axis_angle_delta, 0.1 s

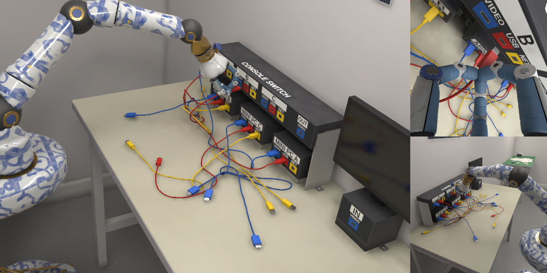R 752 -68 172, 55 -14 -82, 19 -94 29, 0, tips 0 -8 133, 7 3 131, -5 7 134. Base. Camera -51 -1284 909, 43 73 -53, 88 -47 7

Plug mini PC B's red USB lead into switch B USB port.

position: 0.1 0.0 0.0; rotation: -0.20 -0.79 0.58 0.1; gripper: 0.0; thumb: 0.0 0.8 -0.5; index: -0.7 -0.3 -0.4; middle: 1.1 -1.0 -1.0
base: 0.0 0.0 0.0
